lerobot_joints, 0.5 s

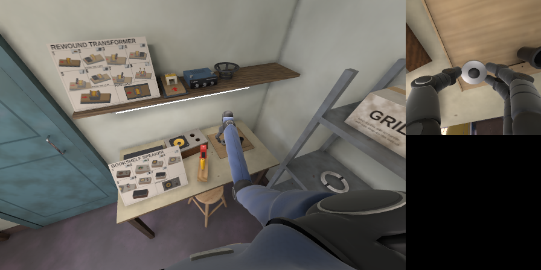R joints 26 9 14 76 4 -103 89, 842 -477 871, 0 -1 -100, -32 -95 1, 49, tips 0 -36 177, 15 35 178, -15 35 178. Torso joints 934. Base. Head -20 44. Camera 134 -35 1753, 67 -24 -70, -34 -94 0
{"j1.pos": 26.0, "j2.pos": 8.5, "j3.pos": 13.6, "j4.pos": 76.1, "j5.pos": 4.5, "j6.pos": -102.9, "j7.pos": 88.6, "grip.pos": 32, "thumb_x.pos": 0.0, "thumb_y.pos": -36.3, "thumb_z.pos": 176.5, "index_x.pos": 15.2, "index_y.pos": 34.7, "index_z.pos": 177.8, "middle_x.pos": -15.2, "middle_y.pos": 35.5, "middle_z.pos": 178.2, "t1.pos": 934.2, "forward.pos": 0.0, "left.pos": 0.0, "turn_left.pos": 0.0, "pan.pos": -19.8, "tilt.pos": 44.4}

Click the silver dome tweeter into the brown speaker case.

{"j1.pos": 33.0, "j2.pos": 6.5, "j3.pos": 5.6, "j4.pos": 71.8, "j5.pos": 8.2, "j6.pos": -104.7, "j7.pos": 94.2, "grip.pos": 23, "thumb_x.pos": 0.0, "thumb_y.pos": -26.5, "thumb_z.pos": 174.5, "index_x.pos": 15.2, "index_y.pos": 28.2, "index_z.pos": 176.7, "middle_x.pos": -15.2, "middle_y.pos": 25.9, "middle_z.pos": 176.2, "t1.pos": 934.3, "forward.pos": 0.1, "left.pos": -0.1, "turn_left.pos": 0.0, "pan.pos": -19.8, "tilt.pos": 44.4}
